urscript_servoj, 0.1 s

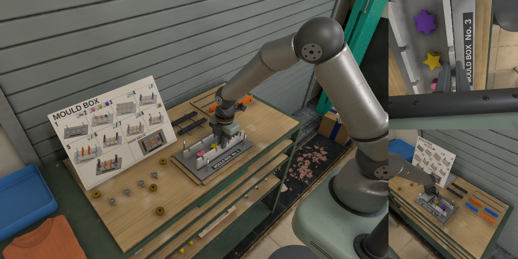R joints -34 34 -22 112 20 37 89, 495 136 91, 0 0 -100, -100 -1 0, 7. Torso joints 534. Camera -15 710 807, 59 -49 -64, -65 -76 0
servoj([-0.6006, 0.5955, -0.3814, 1.9589, 0.3437, 0.6493, 1.5584])
rq_move(238)
set_torso([0.534])

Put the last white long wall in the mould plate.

servoj([-0.5846, 0.5948, -0.3693, 1.9608, 0.3554, 0.6456, 1.5426])
rq_move(255)
